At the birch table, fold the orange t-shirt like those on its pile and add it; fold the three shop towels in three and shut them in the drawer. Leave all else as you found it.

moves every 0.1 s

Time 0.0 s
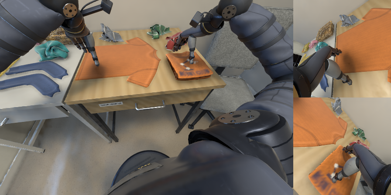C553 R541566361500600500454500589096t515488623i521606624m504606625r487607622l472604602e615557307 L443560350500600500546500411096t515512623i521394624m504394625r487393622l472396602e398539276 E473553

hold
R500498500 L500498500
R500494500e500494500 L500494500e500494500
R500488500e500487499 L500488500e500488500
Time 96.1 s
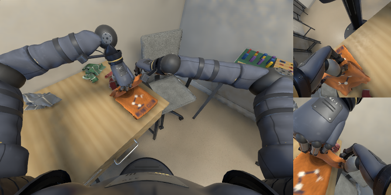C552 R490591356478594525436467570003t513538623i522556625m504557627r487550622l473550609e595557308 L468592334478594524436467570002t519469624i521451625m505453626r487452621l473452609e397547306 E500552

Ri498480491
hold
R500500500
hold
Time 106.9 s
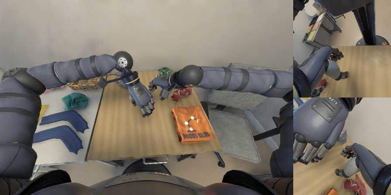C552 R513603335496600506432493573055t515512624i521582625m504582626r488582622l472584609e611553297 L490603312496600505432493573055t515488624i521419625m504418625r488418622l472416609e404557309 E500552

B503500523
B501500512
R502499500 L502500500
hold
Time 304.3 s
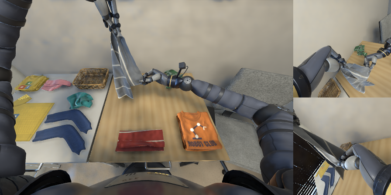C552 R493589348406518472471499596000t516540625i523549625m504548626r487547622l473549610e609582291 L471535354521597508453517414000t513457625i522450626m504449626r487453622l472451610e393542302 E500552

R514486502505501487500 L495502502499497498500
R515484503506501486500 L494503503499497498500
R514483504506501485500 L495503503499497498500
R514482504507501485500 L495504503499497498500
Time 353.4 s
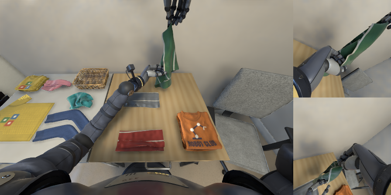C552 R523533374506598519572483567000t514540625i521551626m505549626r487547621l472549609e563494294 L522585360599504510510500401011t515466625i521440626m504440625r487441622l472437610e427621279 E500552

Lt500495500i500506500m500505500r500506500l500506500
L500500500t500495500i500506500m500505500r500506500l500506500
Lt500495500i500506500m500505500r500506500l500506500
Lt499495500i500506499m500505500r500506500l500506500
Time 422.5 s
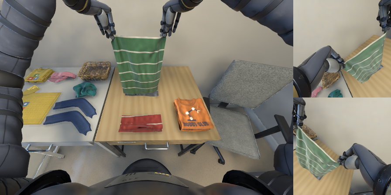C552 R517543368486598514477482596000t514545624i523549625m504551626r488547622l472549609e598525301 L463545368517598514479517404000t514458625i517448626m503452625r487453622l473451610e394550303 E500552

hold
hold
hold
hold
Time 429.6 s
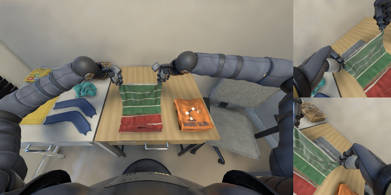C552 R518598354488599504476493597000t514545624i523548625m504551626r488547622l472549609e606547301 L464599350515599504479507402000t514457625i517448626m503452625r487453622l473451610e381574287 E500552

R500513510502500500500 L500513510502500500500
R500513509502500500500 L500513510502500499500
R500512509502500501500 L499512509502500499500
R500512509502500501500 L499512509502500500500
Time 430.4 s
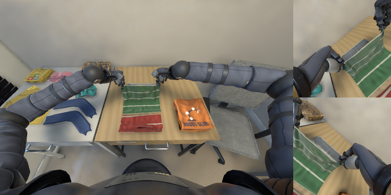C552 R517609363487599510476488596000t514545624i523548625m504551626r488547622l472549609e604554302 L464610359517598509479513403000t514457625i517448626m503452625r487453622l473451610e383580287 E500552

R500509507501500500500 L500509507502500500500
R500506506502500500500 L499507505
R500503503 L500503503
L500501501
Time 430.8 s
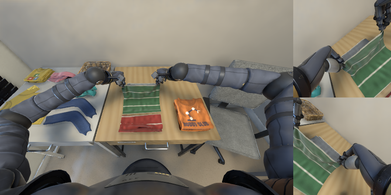C552 R517611365487599511476486596000t514545624i523548625m504551626r488547622l472549609e603557303 L464613361517598511479514403000t514457625i517448626m503452625r487453622l473451610e384582287 E500552

R500500500
hold
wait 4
R500502501 L500502502
R500505503 L500504504
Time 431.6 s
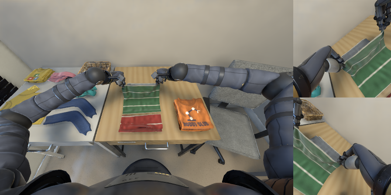C552 R517612366487599511476486596000t514545624i523548625m504551626r488547622l472549609e603557303 L463613362517598511479514403000t514457625i517448626m503452625r487453622l473451610e384582287 E500552

R500509505501500501500 L499507505501500500500
R500511506e498504501 L499510506
R501512505 L500512505502500499500
R501513503502500500500 L500512503
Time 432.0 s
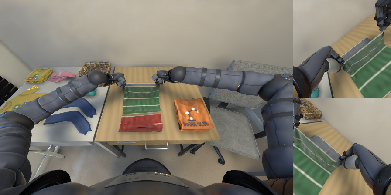C552 R518617368486598512476485596000t514545624i523548625m504551626r488547622l472549609e602559303 L463618364517598513479516404000t514458625i517448626m503452625r487453622l473451610e385584286 E500552

R500514500502500501500 L500512501502500500500
R500513499502501501500 L500512499502500500500e498503496
R501511495 L500511495
R500510491502500500500 L500510492502500499500
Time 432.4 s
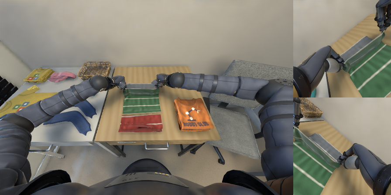C552 R518623367485598515477482596000t514545624i523548625m504551626r488547622l472549609e602563302 L463623363518597515479518404000t514458625i517448626m503452625r487453622l473451610e384586284 E500552

R500509489 L500509489
R500508489501500501500 L500508488501500500500
R500507489501500501500 L500508489501500500500
R500507489501500500500 L501508489
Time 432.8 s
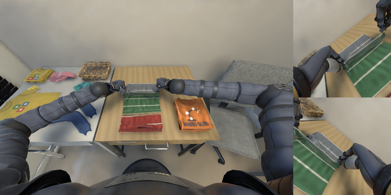C552 R517626362485597517477480595000t514545624i523548625m504551626r488547622l472549609e604567301 L463627358518597517480520404000t514458625i517448626m503452625r487453622l473451610e383588281 E500552

R500508488 L500508489
R500508488e503503497 L500508489
R501508488e503502497 L500508489
R501507489 L500507489
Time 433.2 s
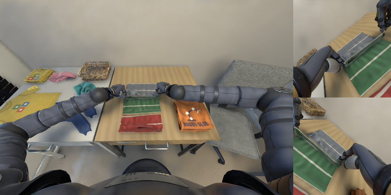C552 R518630357485597517477480595000t514545624i523548625m504551626r488547622l472549609e605569299 L463631353518597517480520404000t514458625i517448626m503452625r487453622l473451610e382590278 E500552

R500508488 L500507489
R500507488 L500507490
R500507488 L500507489
R500507489 L500507489
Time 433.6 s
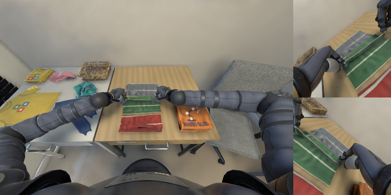C552 R518633351485597517477480595000t514545624i523548625m504551626r488547622l472549609e606572297 L463634348518597517480520404000t514458625i517448626m503452625r487453622l473451610e380591274 E500552

R500508489 L500508490
R500509489 L501508490
R501509489 L500508490
R501508489 L500509490
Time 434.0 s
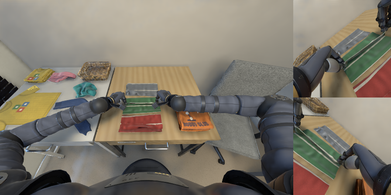C552 R518637347485597517477480595000t514545624i523548625m504551626r488547622l472549609e607575295 L463638344518597517480520404000t514458625i517448626m503452625r487453622l473451610e380592271 E500552

R500508489 L501509490
R500509489e501504498 L500509490
R500509490 L500509490
R500508491 L500509491
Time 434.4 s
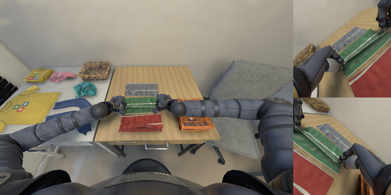C552 R518640342485597517477480595000t514545624i523548625m504551626r488547622l472549609e608577294 L464641340518597517480520404000t514458625i517448626m503452625r487453622l473451610e379594268 E500552

R500508492 L500508493
R500506494 L500505495
L500503498
L500501499
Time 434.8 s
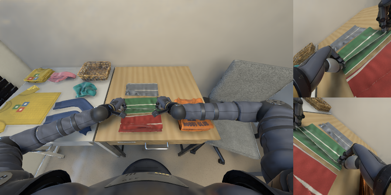C552 R518643340485597517477480595000t514545624i523548625m504551626r488547622l472549609e608579293 L463644338518597517480520404000t514458625i517448626m503452625r487453622l473451610e379595267 E500552

R500500500
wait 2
Rt503519493i497490496m500494497r500501500 Lt503479492i503514495m501504498l499499500
R500500499498500500500t502508496i498497498m500501498r499507501l499506501 L500500500499500501500t503490496i503507498m501496500r499493500l498493501e500496504
R500500499497500499500t502490500i499510501m500512500r500513501l499516501 L500500499497500502500t501507499i501492500m501488500r499485500l498485501
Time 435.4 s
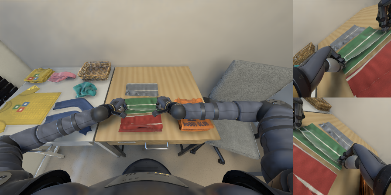C552 R518643340485598515477482596000t513544624i523549625m504553625r487551622l472553610e608579293 L463644338517597515479519404000t515458625i522448626m504450625r487449622l471447610e379595268 E500552

R500500499496500499500t502485500i499519501m500517501r500515500l499519501 L500499498496500502500t499517499i499484499m500484500r500483500l500484500
R500500498496500499500t502479501i499520500m500515500r500517500l501512499 L501499498496500502500t500518500i500483499m500485500l501485499
R500499498496499499500t501485500i498514499m500507499r500510499l501506499 L501499498496500502500t500513500m500490500r501491500l501493499
R500500497496499499500t500493500i499505499l501503499 L500499498496500502500t500504500i500496500m500495501l501495499
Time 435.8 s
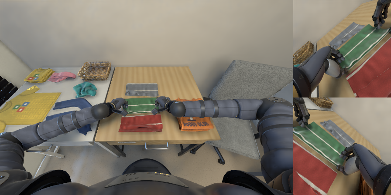C552 R518643339487599509476488596029t515525624i521569625m504569625r487568622l472569609e607577295 L463644337514599509479512403029t515475624i521431625m504432625r487433622l472431610e380594270 E500552

R500500498496500499500t500499500i499500500 L501500498496500502500
R500500499496500499500i500499500l500502500 L501500499497500502500
Rt500501500l500501500 L500499499498500501500
hold
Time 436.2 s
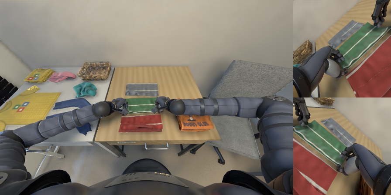C552 R518643338488599505476492597029t515525625i521568625m504569625r487569621l472571609e607576295 L463644336512599505479508403029t515475624i521431625m504431626r488431622l473429609e380593272 E500552

hold
hold
R500500498498500499500 L500500498498500501500
R501500496496501498500 L500500496496500502500
R501500494494501497500 L501500494494500502500
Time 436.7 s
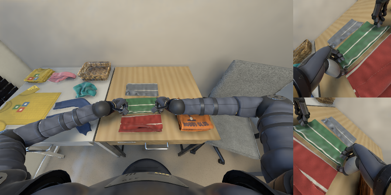C552 R518643337489599502476495597029t515525624i521568625m504569625r487569621l472571609e606575296 L463644335510599502479505402029t515475624i521431625m504431626r488431622l473429609e381593273 E500552

R500500492493500497500 L500500492493500502500
R501500491493500497500 L499499491494500502500
R502499491494500498500 L499499490495500502500
R502498491496500499500e501493502 L498498490496500502500
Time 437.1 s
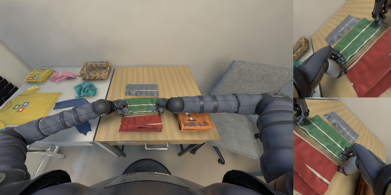C552 R519643333493599492476506597029t515525624i521568625m504569625r487569621l472571609e605573298 L463643331507599493479495402029t515475624i521431625m504431626r488431622l473429609e381592274 E500552

R502497491498500499500 L497496490497500501500
R502495491 L496494491498499501500
R502493492500501499500 L496493492500499501500
R502492494501502499500 L496492494501499501500
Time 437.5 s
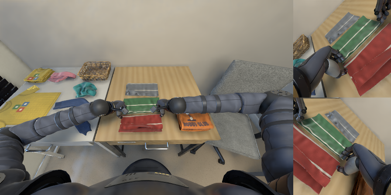C552 R520641329494599490477508597029t515525624i521568625m504569625r487569621l472571609e606571298 L461641326506599491480492402029t515475624i521431625m504431626r488431622l473429609e379591273 E500552

R501491496501501499500 L495491495501499501500
R501490496501501499500 L495490496501499501500
R501490496501501499500 L495490496501499501500
R500490496501501499500 L495490496501499501500
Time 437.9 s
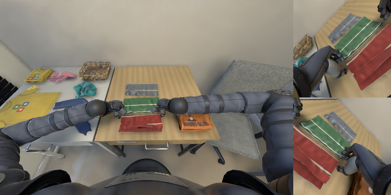C552 R520637327495600492479507598029t515525624i521568625m504569625r487569621l472571609e607570297 L459637325504600493482494402029t515475624i521431625m504431626r488431622l473429609e377589272 E500552

R500490496501501499500 L495490496501499501500
R500489496502500499500 L495490496502499501500
R501490496502500499500 L495490496
R500490496501501499500 L496490496501500501500
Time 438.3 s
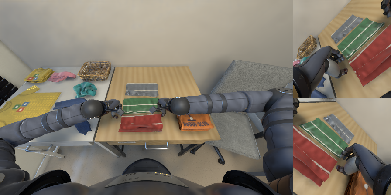C552 R521632326497600495480504598029t515525624i521568625m504569625r487569621l472571609e607568298 L457632323503600495483496402029t515475624i521431625m504431626r488431622l473429609e375586270 E500552

R500490496501501499500 L496490497501500501500
R500490496501500499500 L495490497501500501500
R500490496502500499500 L495490497502499501500
R500490496e498492503 L495490497502499501500
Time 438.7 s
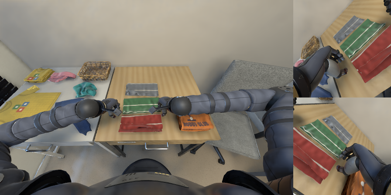C552 R521627324498600497481502598029t515525624i521568625m504569625r487569621l472571609e607567298 L455628322502600497484498401029t515475624i521431625m504431626r488431622l473429609e374584269 E500552

R499490496501500499500e497492504 L495490496501500501500e495491498
R499490496501500499500 L495490497501500501500e496490499
R500490496501501499500 L496490497501500501500
R500492497501501499500 L497492497
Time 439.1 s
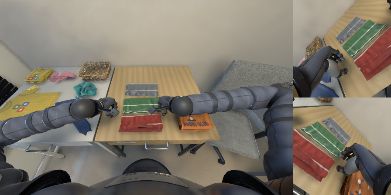C552 R521623322500600499482501598029t515525624i521568625m504569625r487569621l472571609e606564300 L453623320500600499484499401029t515475624i521431625m504431626r488431622l473429609e372580268 E500552

R500494498 L497494498
R500497499
hold
hold
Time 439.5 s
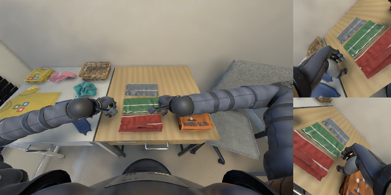C552 R521621322500600499482501598029t515525624i521568625m504569625r487569621l472571609e606564300 L452622320500600500484500401029t515475624i521431625m504431626r488431622l473429609e371579268 E500552

B499500500
B492500500
B479500500
L500498497501499500500 B464500500
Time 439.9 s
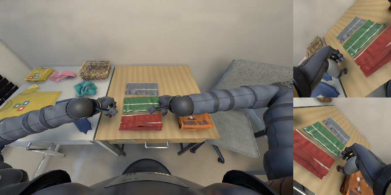C553 R520622321500600499482501598029t515525624i521568625m504569625r487569621l472571609e606563298 L452622319500600499484499401029t515475624i521431625m504431626r488431622l473429609e371579266 E500552

B453500500
B446500500
B444500501
B446500501
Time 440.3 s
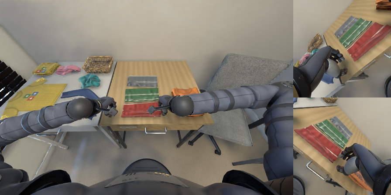C552 R520621322500600500482500598029t515525624i521568625m504569625r487569621l472571609e606564300 L452621320500600500485500401029t515475624i521431625m504431626r488431622l473429609e371580269 E500552

B452500501
B463500500
B477500500
B491500500
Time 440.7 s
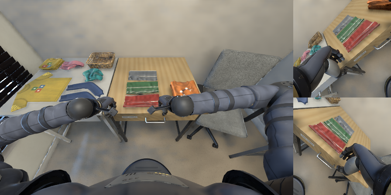C552 R520621322500600500482500598029t515525624i521568625m504569625r487569621l472571609e606564302 L452621320500600501485501401029t515475624i521431625m504431626r488431622l473429609e371580270 E500552

hold
hold
hold
hold
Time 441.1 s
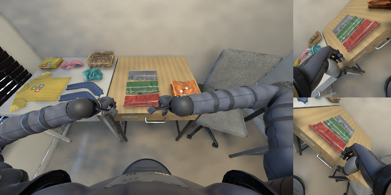C552 R520622322500600499482501598029t515525624i521568625m504569625r487569621l472571609e606564299 L452622320500600500485500401029t515475624i521431625m504431626r488431622l473429609e371579267 E500552

R500504496503500500500t500497500i500503500m500503500r500503500l500503500
R499510495506500501500
R499515493509501502500r500503500
R499518490511501502500
